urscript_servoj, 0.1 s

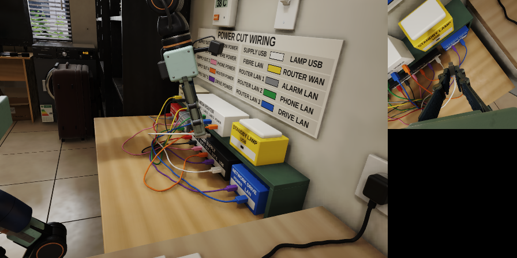R joints -16 23 -34 112 19 31 -7, 541 -122 914, 29 -12 -95, -36 -93 1, 15. Torso joints 289. Camera 307 -653 1129, 36 86 -36, 93 -36 8
servoj([-0.2873, 0.4077, -0.5876, 1.9590, 0.3315, 0.5373, -0.1160])
rq_move(228)
set_torso([0.289])

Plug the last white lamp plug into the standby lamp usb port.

servoj([-0.1087, 0.4927, -0.4482, 1.8259, 0.4073, 0.5643, -0.3561])
rq_move(255)
